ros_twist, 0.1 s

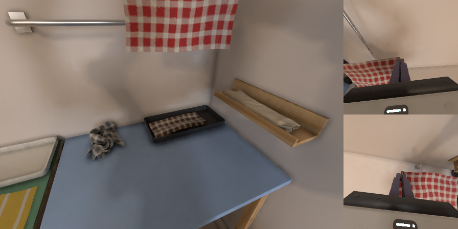R 547 -113 631, 97 -22 -10, -11 -1 -99, 9. L 531 92 631, 99 -14 -10, 10 1 99, 2. Base. Head 0 32. Camera 159 0 427, 85 0 -53, 0 -100 0

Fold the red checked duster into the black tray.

right_twist: {linear: {x: 0.029, y: 0.005, z: -0.045}, angular: {x: 0.00, y: 0.00, z: 0.04}}
right_gripper: {position: 0.005}
left_twist: {linear: {x: 0.011, y: -0.002, z: -0.045}, angular: {x: 0.00, y: 0.04, z: 0.04}}
left_gripper: {position: 0.000}
cmd_vel: {linear: {x: 0.000, y: 0.000}, angular: {z: 0.00}}
head: {pan: 0.00, tilt: 0.00}
